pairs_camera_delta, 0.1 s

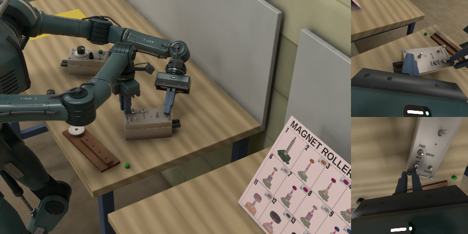R -161 -29 1888, -2 78 62, 57 52 -64, 13. L -26 -21 1882, -19 93 -30, -98 -15 16, 0. Base. Camera 1247, 2 -78 -63

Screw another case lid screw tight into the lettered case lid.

R: position x=+2 y=+0 z=+0 rotation rx=+0.8 ry=-22.1 rz=-17.2 | L: position x=-1 y=+6 z=+6 rotation rx=+1.1 ry=-0.2 rz=+0.2 | base forward=+0 left=+0 turn_left=+0.0
